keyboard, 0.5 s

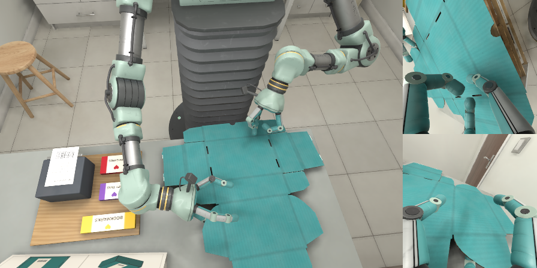R 75 614 100, 98 17 -10, -11 5 -99, 100, tips 0 -58 147, 50 29 147, -51 29 147. L 188 658 352, -31 76 -57, -17 54 82, 9, tips 0 1 147, 16 -9 109, -16 -10 108. Base. Camera 697, 1 89 46, 100 -1 0

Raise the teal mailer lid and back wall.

R> x1 L> a9 f30 s30 k11 q7 j3 x1
